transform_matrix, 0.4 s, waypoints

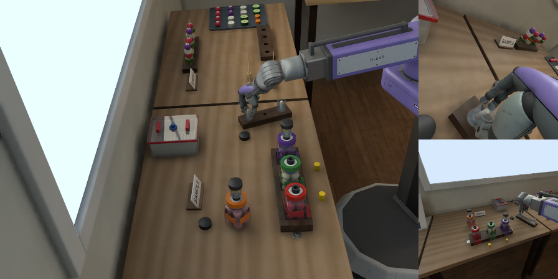R 606 -213 59, 0 0 -100, 26 -96 0, 25, tips 15 27 122, 24 67 123, 6 67 123, -8 31 75, -17 31 66. Base. Camera 1130 1054 1071, -21 -74 -64, -93 34 -9
matrix: 0.965 0.264 -0.002 0.606 0.264 -0.965 0.001 -0.213 -0.001 -0.001 -1.000 0.059; gripper: 0.025; thumb: 0.015 0.027 0.122; index: 0.024 0.067 0.123; middle: 0.006 0.067 0.123; ring: -0.008 0.031 0.075; little: -0.017 0.031 0.066
base: 0.000 0.000 0.000

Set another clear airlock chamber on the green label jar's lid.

matrix: 0.965 0.264 -0.002 0.607 0.264 -0.965 0.001 -0.212 -0.002 -0.001 -1.000 0.068; gripper: 0.010; thumb: 0.017 0.045 0.116; index: 0.023 0.055 0.121; middle: 0.006 0.057 0.120; ring: -0.008 0.029 0.068; little: -0.016 0.031 0.059
